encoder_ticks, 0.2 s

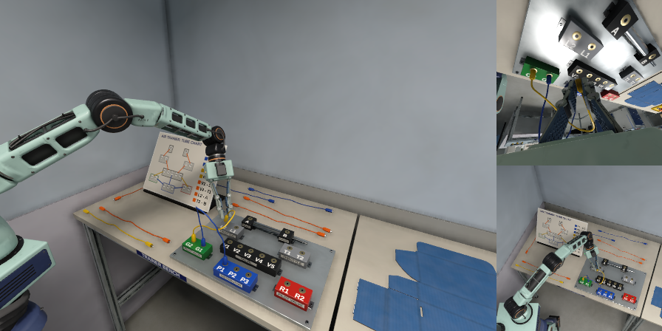R joints 47 58 12 60 -41 80 125, 387 -498 133, -47 -26 -85, 49 -87 0, 13. Torso joints 411. Base. Camera -304 -673 617, 91 13 -39, 15 -99 2
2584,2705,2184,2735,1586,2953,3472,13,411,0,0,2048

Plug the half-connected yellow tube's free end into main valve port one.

2541,2795,2122,2647,1545,3031,3506,6,411,0,0,2048
